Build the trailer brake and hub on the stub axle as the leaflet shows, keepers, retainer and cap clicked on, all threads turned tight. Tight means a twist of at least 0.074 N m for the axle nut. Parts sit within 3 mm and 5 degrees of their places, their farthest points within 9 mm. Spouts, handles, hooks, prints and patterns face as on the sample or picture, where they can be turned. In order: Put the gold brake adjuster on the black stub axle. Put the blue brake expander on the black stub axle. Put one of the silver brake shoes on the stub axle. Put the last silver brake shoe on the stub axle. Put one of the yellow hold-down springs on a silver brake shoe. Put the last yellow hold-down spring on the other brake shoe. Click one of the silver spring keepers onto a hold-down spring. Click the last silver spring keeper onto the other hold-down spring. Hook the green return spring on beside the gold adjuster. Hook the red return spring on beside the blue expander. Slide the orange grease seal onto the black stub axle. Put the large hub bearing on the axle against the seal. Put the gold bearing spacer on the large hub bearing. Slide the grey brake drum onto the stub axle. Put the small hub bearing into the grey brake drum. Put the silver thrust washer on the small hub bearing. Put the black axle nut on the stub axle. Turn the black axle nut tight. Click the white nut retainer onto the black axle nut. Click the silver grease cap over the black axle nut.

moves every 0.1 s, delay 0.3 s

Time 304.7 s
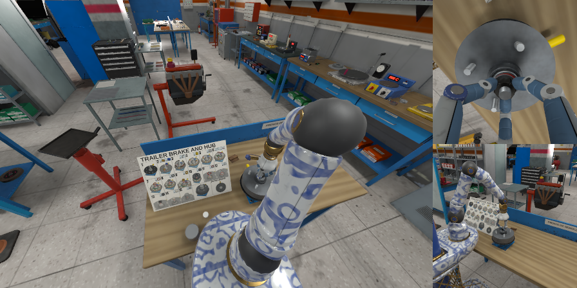C546 R561656350500600499569501572023t500480647i518510647m485510646e546535296 E485546

R497500501500518500500
R497500501500517500500i483495493m510486492
R500500501500494500500
R500500501i481498493m508483492
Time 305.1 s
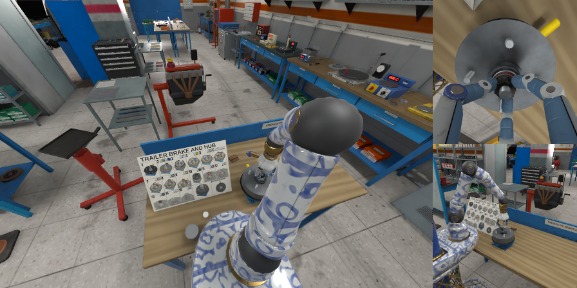C546 R561656350500600499585500552024t500480647i520507647m487513646e545535297 E485546

hold
hold
hold
Rt500507498i490498497m506493497
